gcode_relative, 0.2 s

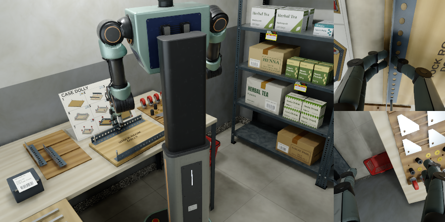R 514 -301 221, 0 0 -100, 0 100 0, 126, tips 0 -75 146, 12 74 147, -12 74 147. L 398 225 45, -1 2 -100, -92 -40 1, 6, tips 0 12 145, 12 -11 146, -12 -11 146. Base. Camera -1098 413 895, 84 -28 -46, -35 -94 -6

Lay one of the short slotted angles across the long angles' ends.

T2 G91 G1 X0.0 Y0.0 Z0.0 A0.0 B0.0 C0.0 S15.8
T2 M100 (thumb) 0.0 -0.4 1.0
